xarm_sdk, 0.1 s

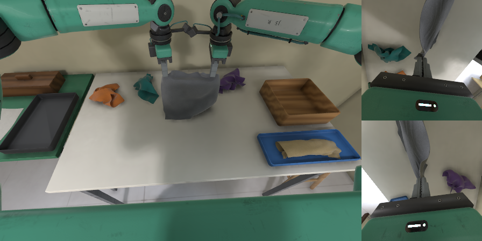R 628 -155 211, -1 1 -100, 100 -9 -1, 2. L 632 32 216, 0 0 -100, -99 -16 0, 2. Head -3 53. Camera 130 -4 572, 60 -3 -80, -5 -100 0
right.set_servo_cartesian([628.5, -155.1, 210.8, -179.7, -0.4, 84.9])
right.set_gripper_position(18)
left.set_servo_cartesian([631.9, 32.2, 215.9, -179.9, -0.2, -81.0])
left.set_gripper_position(17)
head.move(-2.8, 52.9)

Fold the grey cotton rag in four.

right.set_servo_cartesian([629.6, -154.9, 215.3, -179.7, -0.4, 84.9])
right.set_gripper_position(29)
left.set_servo_cartesian([633.0, 32.4, 219.9, -179.9, -0.2, -81.0])
left.set_gripper_position(26)
